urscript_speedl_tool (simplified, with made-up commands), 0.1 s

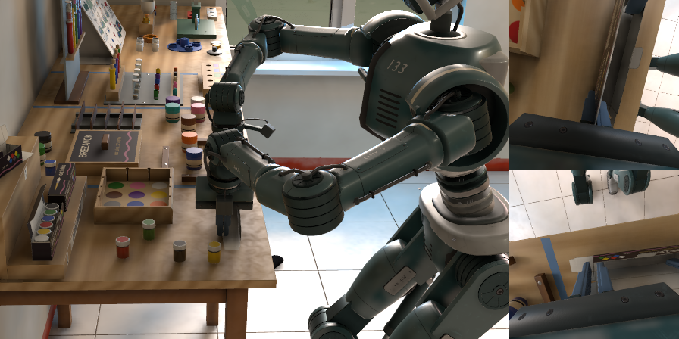R -20 744 1607, 9 100 0, 15 -2 -99, 12. L -35 764 1454, -2 96 28, 100 0 5, 0. Base. Camera 780, 2 40 92, 100 -4 0

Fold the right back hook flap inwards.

right: speedl(in_tool([-0.001, -0.005, -0.060, 0.01, -0.27, 0.09]), a=5)
right: rq_move(227)
left: speedl(in_tool([0.000, 0.000, 0.000, 0.00, 0.00, 0.00]), a=5)
left: rq_move(255)
set_base([0.000, 0.000, 0.00])
